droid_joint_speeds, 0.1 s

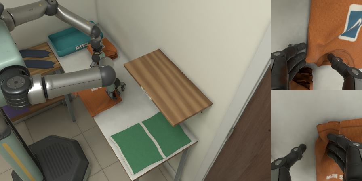R joints 84 13 -123 82 -50 -17 -20, 581 -70 797, 28 0 -96, -96 0 -28, 48, tips 0 -34 145, 23 32 147, 0 32 146, -23 32 146. L joints 81 24 -116 71 -59 1 140, 583 189 791, 1 0 -100, -100 -1 -1, 48, tips 0 34 145, 23 -32 147, 0 -32 147, -23 -32 147. Torso joints 799. Base. Camera 120 -1015 2130, 33 53 -78, 85 -52 1

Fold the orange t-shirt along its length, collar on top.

[0.27, 0.00, -0.09, 0.26, -0.06, 0.09, 0.24, 0.62, 0.000, 0.000, 0.000, 0.000, 0.000, 0.000, 0.000, 0.000, 0.000, 0.000, 0.000, 0.000, 0.29, 0.07, -0.23, 0.31, 0.05, 0.13, 0.23, 0.62, 0.000, 0.000, 0.000, 0.000, 0.000, 0.000, 0.000, 0.000, 0.000, 0.000, 0.000, 0.000, -0.010, 0.000, 0.000, 0.00]
